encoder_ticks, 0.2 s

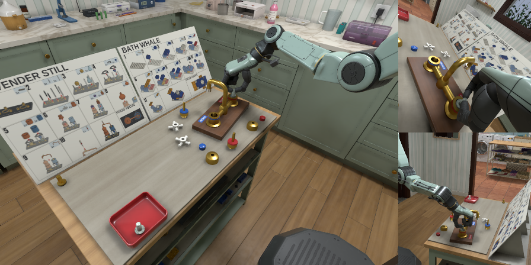R joints 24 30 63 36 -76 -67, 699 -131 88, 3 3 -100, 77 64 4, 0, tips 22 40 128, 25 66 130, 8 52 81, -13 49 72. Torso joints 691. Base. Camera 264 590 561, 49 -58 -65, -74 -67 4
2316,2388,2766,2455,1184,1285,0,22,40,128,25,66,130,8,52,81,-13,49,72,691,0,0,2048

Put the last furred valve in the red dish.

2316,2388,2786,2452,1166,1298,0,23,48,125,26,59,127,8,52,77,-13,50,69,691,0,0,2048
